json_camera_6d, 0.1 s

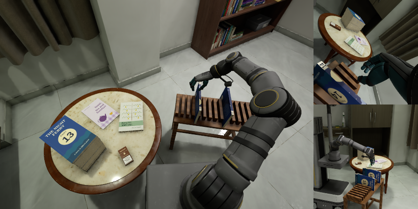R 208 -82 776, -11 58 81, -99 -17 -1, 18, tips 13 24 105, 20 55 106, 6 55 105. Base. Camera 1231, 0 -60 -80
{"arm": {"position": [0.208, -0.082, 0.776], "rotation": [-0.129, 0.796, -0.591, -0.986, -0.167, -0.009], "gripper": 0.018, "thumb": [0.013, 0.024, 0.105], "index": [0.020, 0.055, 0.106], "middle": [0.006, 0.055, 0.105]}, "base": [0.000, 0.000, 0.000]}

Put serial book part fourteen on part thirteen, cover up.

{"arm": {"position": [0.208, -0.082, 0.776], "rotation": [-0.129, 0.796, -0.591, -0.986, -0.165, -0.007], "gripper": 0.018, "thumb": [0.013, 0.025, 0.104], "index": [0.020, 0.055, 0.106], "middle": [0.006, 0.055, 0.105]}, "base": [0.002, -0.015, -0.040]}
